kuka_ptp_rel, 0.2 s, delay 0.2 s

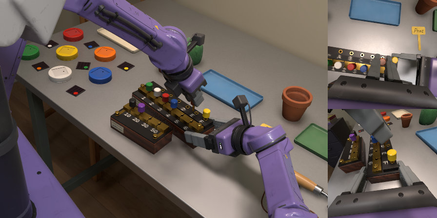R joints 80 0 88 47 134 56 -93, 579 200 36, -9 91 -41, 100 9 0, 75. L joints 156 9 6 107 -30 -26 -138, 590 249 101, 50 5 -86, 9 -100 0, 16. Torso joints 607. Camera -14 -359 732, 50 60 -62, 79 -61 5

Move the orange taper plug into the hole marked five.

R: GRIP(64.6)
L: PTP_REL {A1 0.27, A2 -0.02, A3 -0.13, A4 0.46, A5 -0.17, A6 0.26, A7 0.05}
L: GRIP(0.0)
